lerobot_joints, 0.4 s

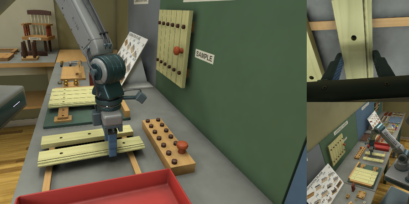R joints -8 42 -29 109 33 37 -57, 531 -120 851, 0 0 -100, 26 -97 0, 55. Torso joints 525. Base. Camera 581 -661 1212, 11 92 -38, 99 -10 5
{"j1.pos": -7.8, "j2.pos": 42.2, "j3.pos": -28.8, "j4.pos": 109.1, "j5.pos": 33.0, "j6.pos": 36.8, "j7.pos": -56.7, "grip.pos": 50, "t1.pos": 525.5, "forward.pos": 0.0, "left.pos": 0.0, "turn_left.pos": 0.0}

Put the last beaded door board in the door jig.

{"j1.pos": -20.3, "j2.pos": 37.2, "j3.pos": -31.4, "j4.pos": 116.2, "j5.pos": 33.3, "j6.pos": 35.3, "j7.pos": -48.3, "grip.pos": 35, "t1.pos": 526.1, "forward.pos": 0.0, "left.pos": 0.0, "turn_left.pos": 0.0}
